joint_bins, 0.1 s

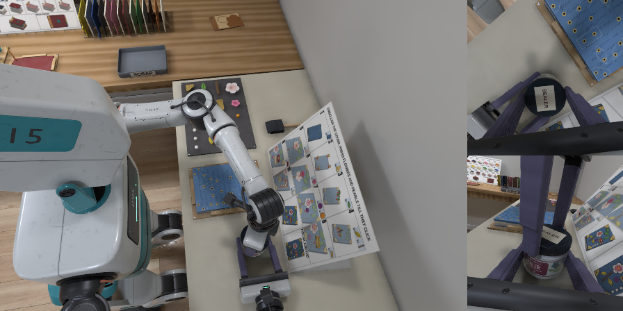R joints 74 64 -93 100 -21 49 -95, 444 -102 18, 2 95 -31, 100 -2 0, 78. L joints 107 -7 -94 67 -72 91 -135, 441 -103 61, 0 -1 -100, 49 87 -1, 82. Torso joints 205. Base. Camera 319 -290 898, 12 48 -87, 98 -18 3

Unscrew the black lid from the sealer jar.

128 128 128 128 128 128 128 137 130 127 125 126 131 127 169 144 128 128 128 128
